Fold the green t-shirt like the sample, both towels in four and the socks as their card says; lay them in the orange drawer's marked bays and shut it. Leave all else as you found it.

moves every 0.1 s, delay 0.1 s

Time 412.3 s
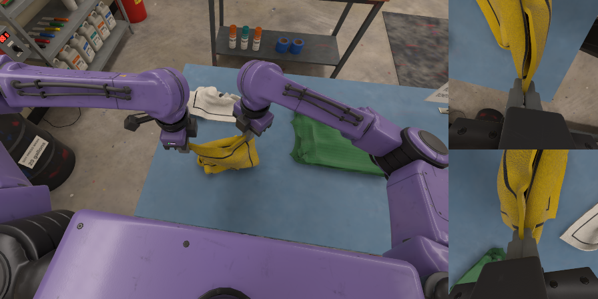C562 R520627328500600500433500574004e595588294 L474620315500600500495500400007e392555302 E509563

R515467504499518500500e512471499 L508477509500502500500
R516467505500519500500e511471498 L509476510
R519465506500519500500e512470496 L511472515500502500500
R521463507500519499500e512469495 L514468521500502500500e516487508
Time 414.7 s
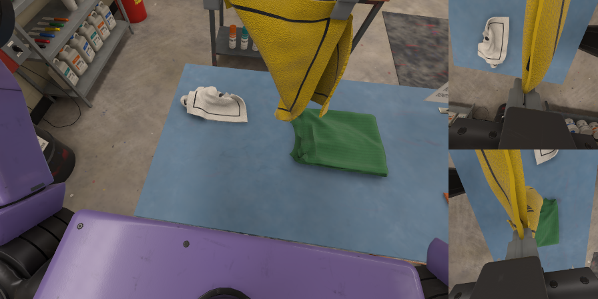C562 R551550344500600500514500599004e596529281 L496550352500600500486500401007e432524306 E509563

hold
hold
hold
hold
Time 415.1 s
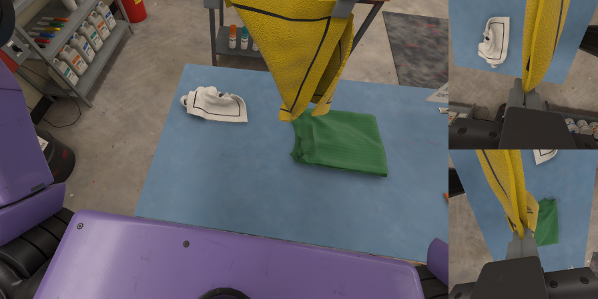C562 R551550344500600500514500599004e596528281 L496550352500600500486500401007e432523306 E509563

hold
hold
hold
hold
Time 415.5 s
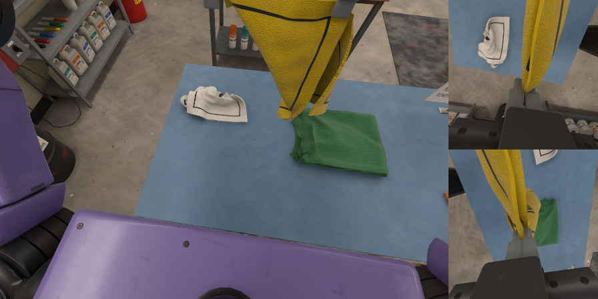C562 R551550344500600500514500599004e596528281 L496550352500600500486500401007e432523306 E509563

hold
hold
hold
hold
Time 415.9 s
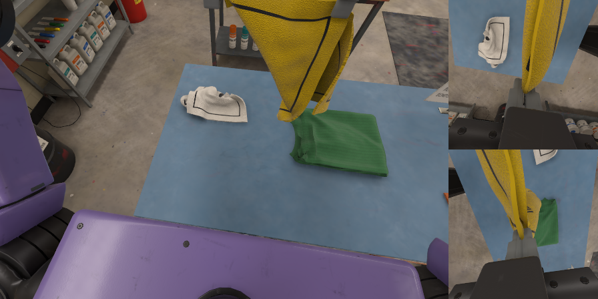C562 R551550344500600500514500599004e596528281 L496550352500600500486500401007e432523306 E509563

hold
hold
hold
hold
